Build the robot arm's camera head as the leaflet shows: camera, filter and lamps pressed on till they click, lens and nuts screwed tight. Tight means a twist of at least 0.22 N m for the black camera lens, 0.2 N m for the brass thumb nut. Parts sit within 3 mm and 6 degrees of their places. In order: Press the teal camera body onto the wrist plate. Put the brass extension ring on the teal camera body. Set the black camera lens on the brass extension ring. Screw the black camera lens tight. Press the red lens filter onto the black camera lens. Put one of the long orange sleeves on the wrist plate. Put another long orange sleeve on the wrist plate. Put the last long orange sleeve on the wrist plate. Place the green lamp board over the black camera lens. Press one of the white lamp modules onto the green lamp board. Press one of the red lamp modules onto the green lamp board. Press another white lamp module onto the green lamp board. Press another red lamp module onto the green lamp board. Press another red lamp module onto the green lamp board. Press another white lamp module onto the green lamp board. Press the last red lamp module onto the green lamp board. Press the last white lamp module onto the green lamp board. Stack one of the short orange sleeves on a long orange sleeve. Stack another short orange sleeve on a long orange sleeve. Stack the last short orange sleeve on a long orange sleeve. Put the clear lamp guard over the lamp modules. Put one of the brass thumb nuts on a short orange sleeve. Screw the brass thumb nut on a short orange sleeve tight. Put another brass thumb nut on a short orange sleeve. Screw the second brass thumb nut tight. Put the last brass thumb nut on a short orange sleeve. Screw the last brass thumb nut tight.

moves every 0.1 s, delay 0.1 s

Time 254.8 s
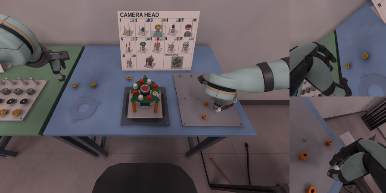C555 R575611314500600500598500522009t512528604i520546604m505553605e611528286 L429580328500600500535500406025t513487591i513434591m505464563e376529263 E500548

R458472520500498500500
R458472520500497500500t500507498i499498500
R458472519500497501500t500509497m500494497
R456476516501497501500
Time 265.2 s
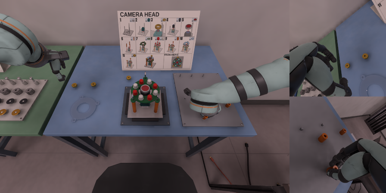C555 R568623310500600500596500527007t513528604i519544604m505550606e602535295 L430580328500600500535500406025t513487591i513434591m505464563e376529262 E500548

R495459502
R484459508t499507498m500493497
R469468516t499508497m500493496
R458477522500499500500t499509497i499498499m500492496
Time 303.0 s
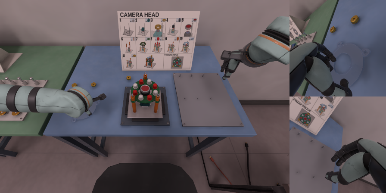C555 R572580330500600500534500594023t513522605i520557605m505557605e622516263 L435622316500600500573500431028t513489591i513433591m505464563e384554281 E500548

hold
R499499499
L500499499
hold
L500503498e500508499
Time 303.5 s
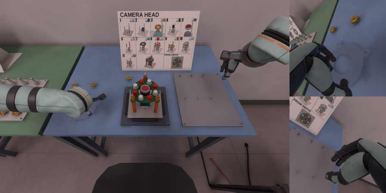C555 R572580330500600500534500594023t513522605i520557605m505557605e622516263 L435622316500600500573500431028t513489591i513433591m505464563e384554281 E500548

L499509496e498517496
L499515495e499519496
L499520496e501519497
L500519497
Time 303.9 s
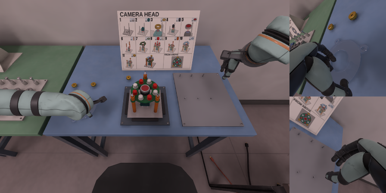C555 R572580329500600500534500594023t513522605i520557605m505557605e622516263 L435626315500600500573500431028t513489591i513433591m505464563e384559280 E500548

L500514498
L500508499
hold
Lt501497500i500503501
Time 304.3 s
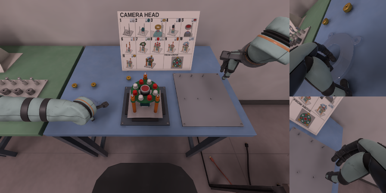C555 R572580330500600500534500594023t513522605i520557605m505557605e622516263 L435633315500600500573500431028t513489591i513433591m505464563e384565279 E500548

Lt501495500i500505501
hold
Lt501496500i501505500
Li500505500
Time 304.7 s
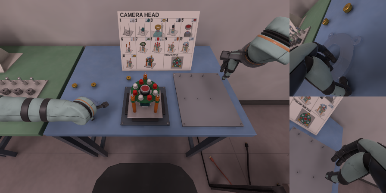C555 R572580330500600500534500594023t513522605i520557605m505557605e622516263 L434633315500600500573500431022t513484591i513436591m505464563e384565279 E500548

hold
Lt499504500i500505501
hold
Lt500500499i500501500
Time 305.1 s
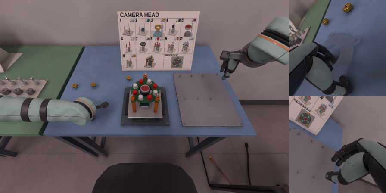C555 R572580330500600500534500594023t513522605i520557605m505557605e622516263 L434633315500600500573500431020t513485591i514441591m505464563e384565279 E500548

Lt501492499i501505498m500500498
Lt501487497i502509496m500500497
Lt501488497i502510496
Lt501488497i502512496m500500497
Lm500500497
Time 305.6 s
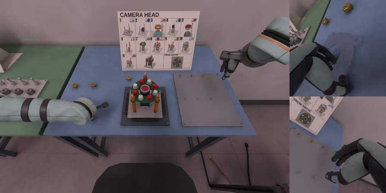C555 R572580330500600500534500594023t513522605i520557605m505557605e622516263 L435634314500600500573500431017t514482590i515442591m505464560e384565279 E500548

hold
Lm500500497
hold
L500498499
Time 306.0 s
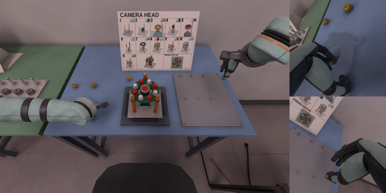C555 R572580330500600500534500594023t513522605i520557605m505557605e622516263 L435633315500600500573500431016t514482591i515442591m505464556e384565279 E500548

L500490499m500500498
L500480500500501500500
R500498498 L502472500500504500500
L505469500500507500500i502513494m500499499
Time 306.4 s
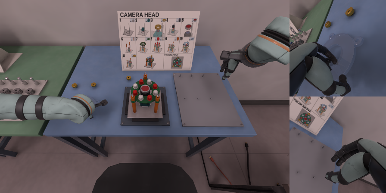C555 R572580330500600500534500594023t513522605i520557605m505557605e622516263 L435628314500600500572500430016t514481591i514442592m505464554e384562279 E500548

L508474502500512500500
L510482503500517500500
L511486503501519500500
L511487503501519500500
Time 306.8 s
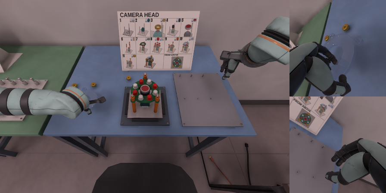C555 R572580330500600500534500594023t513522605i520557605m505557605e622516263 L439618316500600500556500417016t514481591i514442592m505463553e382556278 E500548

L512487503500519500500
L512486503500519500500
L512486502500519500500
L512486503500519500500
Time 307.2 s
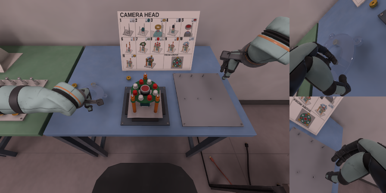C555 R572580329500600500534500594023t513522605i520557605m505557605e622516263 L444613318500600500529500404016t514481591i514442592m505463553e380554276 E500548

L512486503500519499500
L512486503501519499500
L511486503501519500500
L511486503500519500500
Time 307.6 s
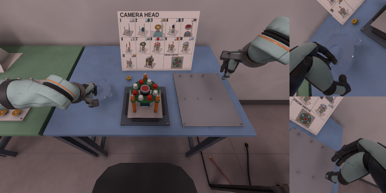C555 R572580330500600500534500594023t513522605i520557605m505557605e622516263 L449608319500600500500500400016t514481591i514442592m505463553e379551274 E500548

L512487503500519499500
L512487503500519499500
L511486503500519500500
L511486503500518500500
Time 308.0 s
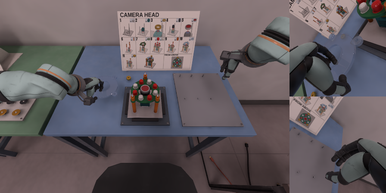C555 R572580330500600500534500594023t513522605i520557605m505557605e622516263 L455602321500600500471500404016t514481591i514442592m505463553e378548273 E500548

L512487502500518499500
L512487503501519499500
L512488503501519500500
L512489503500519500500
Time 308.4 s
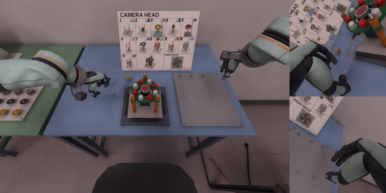C555 R572580329500600500534500594023t513522605i520557605m505557605e622516263 L460597323500600500445500416016t514481591i514442592m505463553e379546273 E500548

L513489503500519500500e505497508
L513490503500519500500e507498510
L513492503500519500500e508501511
L514492503500519499500
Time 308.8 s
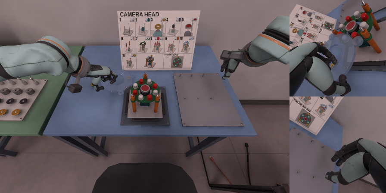C555 R572580329500600500534500594023t513522605i520557605m505557605e622516263 L465593325499600500423499436016t514481591i514442592m505463553e381545277 E500548

L514492503500519499500
L514494503501519500500
L514495504501519500500
L514495504500518499500
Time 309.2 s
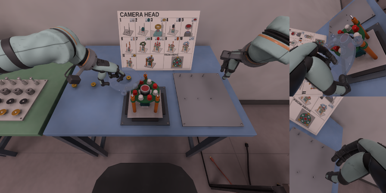C555 R572580329500600500534500594023t513522605i520557605m505557605e622516263 L472591327500600500408500461016t514481591i514442592m505463553e386546282 E500548

L514496504500518499500
L515497504501519500500
L515497504501519500500
L515498504500519500500
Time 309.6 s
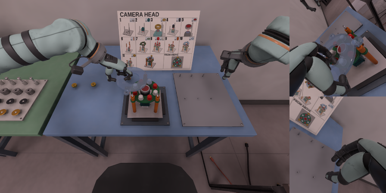C555 R572580329500600500534500594023t513522605i520557605m505557605e622516263 L478590329500600500401500489016t514481591i514442592m505463553e392550289 E500548

L516499503500519500500
L516500504500518500500
L516500504501518500500
L515500504501518500500
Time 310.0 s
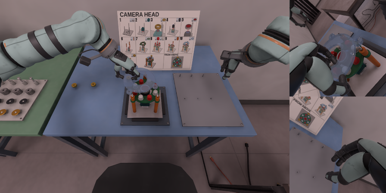C555 R572580329500600500534500594023t513522605i520557605m505557605e622516262 L485590331500600500402500518016t514481591i514442592m505463553e402553296 E500548

L513500503500515500500
L509500502500511500500
L505499500501506500500
L501498499
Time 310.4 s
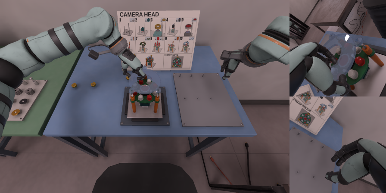C555 R572580329500600500534500594023t513522605i520557605m505557605e622516262 L490591333500600500407500538016t514481591i514442592m505463553e411555301 E500548

hold
hold
hold
Lt499489496m500499499
L498499499
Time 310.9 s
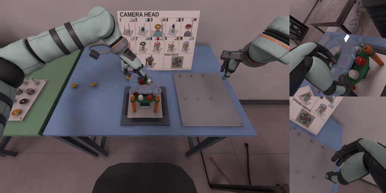C555 R572580329500600500534500594023t513522605i520557605m505557605e622516262 L491591333500600500408500538016t514481591i514442592m505463553e412555302 E500548

hold
hold
L499498499
hold
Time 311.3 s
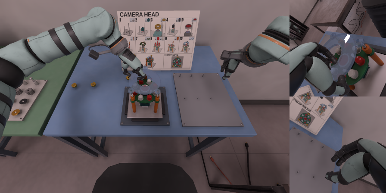C555 R572580329500600500534500594023t513522605i520557605m505557605e622516262 L490591333500600500408500538017t512481591i514442592m505462552e412555302 E500548

hold
L499502498497499499500
L500505497495498498500
L500506497497498498500
L499505498498499499500
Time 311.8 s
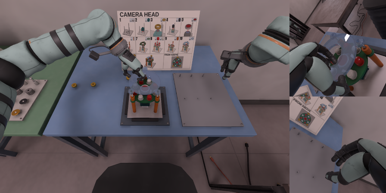C555 R572580329500600500534500594023t513522605i520557605m505557605e622516262 L490593333501600497407502537017t512481591i514442592m505462552e412556301 E500548

L499505498
L500505498
hold
hold
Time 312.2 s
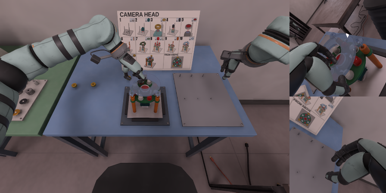C555 R572580329500600500534500594023t513522605i520557605m505557605e622516262 L490596332502600495407504536017t512481591i514442592m505462552e412558301 E500548

hold
L499500499
L499502499
L499503499
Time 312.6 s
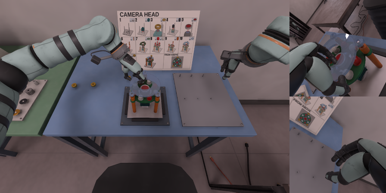C555 R572580329500600500534500594023t513522605i520557605m505557605e622516262 L490596332502600495407504536017t512481591i514442592m505462552e412558301 E500548

L499503499
Lt502489496
L500500499
hold
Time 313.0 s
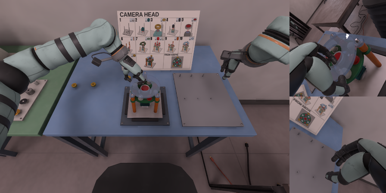C555 R572580329500600500534500594023t513522605i520557605m505557605e622516262 L490598332502600495407504536017t513481591i514442592m505462552e412560301 E500548

L500499500
L499499500
L498499500
L498500499
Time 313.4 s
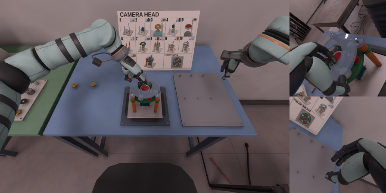C555 R572580329500600500534500594023t513522605i520557605m505557605e622516263 L491598333502600495407504536017t513481591i514442592m505462552e412560301 E500548

hold
L498499498
hold
L499499498
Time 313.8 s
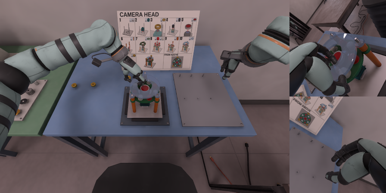C555 R572580329500600500534500594023t513522605i520557605m505557605e622516262 L490598332502600495407504536017t513481591i514442592m505462552e411560301 E500548

hold
hold
L500499499
hold
L499499499
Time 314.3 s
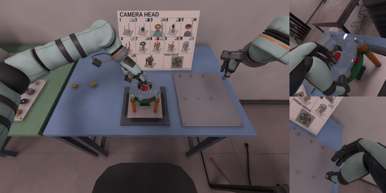C555 R572580329500600500534500594023t513522605i520557605m505557605e622516262 L490599332502600495407504536017t513481591i514442592m505462552e412560301 E500548

hold
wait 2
L499499499t501494498i501507497
Lt501500500i500501500
Lt500501500i500499500
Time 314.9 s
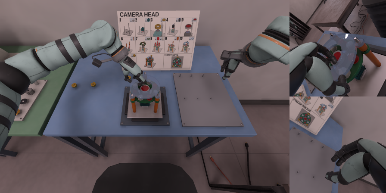C555 R572580329500600500534500594023t513522605i520557605m505557605e622516262 L490599332502600495407504536017t513481591i514442592m505462552e412560301 E500548

Lt500502500i500498500
Lt499503500i500498500
Lt499503500i500498500
Lt499505500i499495500m500501504
Lt500503499i499496499m500500505
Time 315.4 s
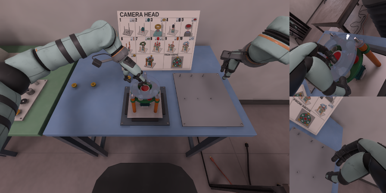C555 R572580329500600500534500594023t513522605i520557605m505557605e622516262 L490599332502600495407504536022t513485591i514438592m505462553e412560301 E500548

Lm500500505
Lt501500500m500500505
Lm500501504
Lm500501504
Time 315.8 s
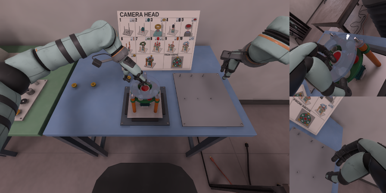C555 R572580329500600500534500594023t513522605i520557605m505557605e622516262 L490599332502600495407504536026t513487590i513435591m505462559e412560301 E500548

hold
hold
L497490500501499500500
L495483501501496500500
L489487503501490500500
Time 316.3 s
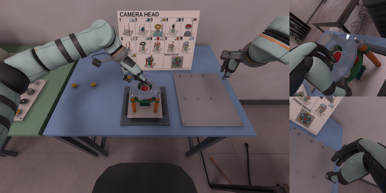C555 R572580329500600500534500594023t513522605i520557605m505557605e622516262 L490597332502600495406503535025t513487591i513435591m505463562e411559301 E500548

L484494505501485501500
L481498506501482501500
L480499507501482501500
L480499507502482501500e482494489
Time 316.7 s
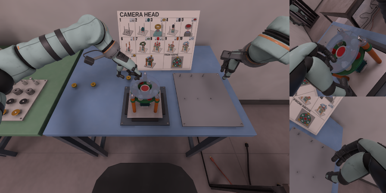C555 R572580329500600500534500594023t513522605i520557605m505557605e622516262 L484594335501600497401502515025t513487591i513435591m505463562e404557297 E500548

L481500507502482501500t500502500i500497500e482492488
L482501506501482501500t499508504i499491505
L482502506501482501500t499512509i499486511
L482503507501482500500t500514512i500483512
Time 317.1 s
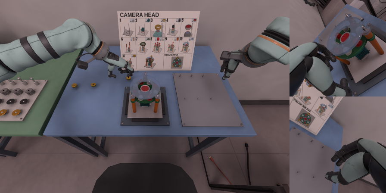C555 R572580329500600500534500594023t513522605i520557605m505557605e622516263 L476595339500600499401500487029t513489592i513432593m505463562e396554292 E500548

L482504507501482500500t500517508i501487507
L482506506500482500500t501512504
L483507505500482500500t500506501i500497500
L483507506500482500500t500502500
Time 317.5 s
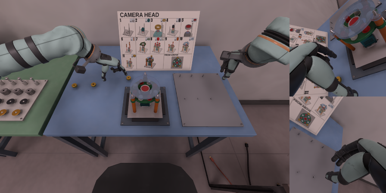C555 R572580329500600500534500594023t513522605i520557605m505557605e622516263 L468598342500600500408500460058t513508603i513413604m505463562e390552287 E500548

L483508506500482500500
L484509506500482501500
L484509506501482501500
L483508506501482500500
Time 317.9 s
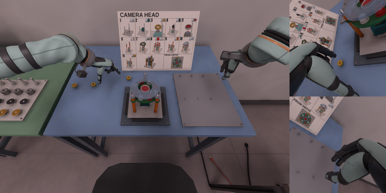C555 R572580329500600500534500594023t513522605i520557605m505557605e622516263 L460602345500600500423500437061t513510603i513411604m505463562e387552284 E500548

L483508506500482500500
L483508506500482500500
L484509506500481500500
L484509506500481500500
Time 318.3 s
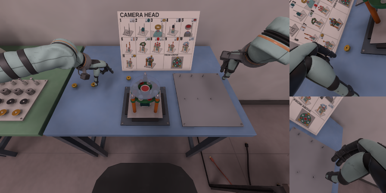C555 R572580329500600500534500594023t513522605i520557605m505557605e622516263 L453606348500600500443500418061t513510603i513411604m505463562e384552281 E500548

L484509506501482501500
L484508506501482501500
L484508506500482500500
L483509506500482500500
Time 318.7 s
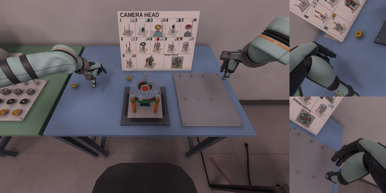C555 R572580329500600500534500594023t513522605i520557605m505557605e622516263 L446611351500600500469500405061t513510603i513411604m505463562e384554280 E500548

L483509506501482500500
L484508506501482500500
L484509506500482501500
L483509506500482501500
